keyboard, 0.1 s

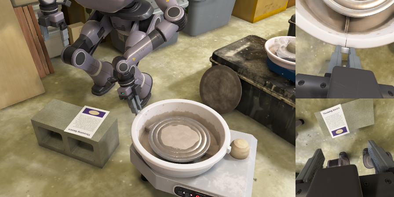R -382 571 1132, 0 100 0, -88 0 47, 94. L -50 816 980, 27 95 -15, -52 1 -86, 16. Camera 1216, 0 61 79, 100 0 0

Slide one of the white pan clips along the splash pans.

L> r2 x16
